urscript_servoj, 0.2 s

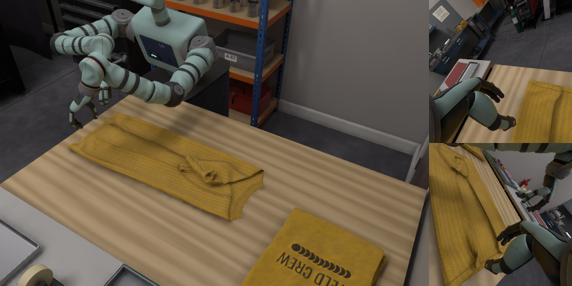R joints 102 36 -57 110 94 -104 90, 509 59 117, 0 0 -100, 83 56 0, 42, tips 13 12 104, 18 66 105, 3 67 105. L joints 94 37 -20 66 102 -130 57, 680 163 169, -21 3 -98, -90 39 21, 42, tips 13 -12 105, 18 -67 105, 3 -67 105. Torso joints 111. Base. Camera 1249 1090 923, -62 -45 -65, -59 81 1
servoj([1.7726, 0.6308, -0.9887, 1.9121, 1.6454, -1.8077, 1.5734]) # right
rq_move(122) # right
set_thumb([0.013, 0.012, 0.104]) # right
set_index([0.018, 0.066, 0.105]) # right
set_middle([0.003, 0.067, 0.105]) # right
servoj([1.6385, 0.6472, -0.3509, 1.1567, 1.7804, -2.2751, 0.9913]) # left
rq_move(123) # left
set_thumb([0.013, -0.012, 0.105]) # left
set_index([0.018, -0.067, 0.105]) # left
set_middle([0.003, -0.067, 0.105]) # left
set_torso([0.111])
set_base([0.000, 0.000, 0.0000])

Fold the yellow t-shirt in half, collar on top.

servoj([1.7238, 0.6389, -0.9517, 1.9387, 1.6464, -1.7550, 1.4195]) # right
set_middle([0.003, 0.066, 0.105]) # right
servoj([1.6142, 0.6091, -0.3188, 1.1464, 1.7546, -2.2167, 0.8345]) # left
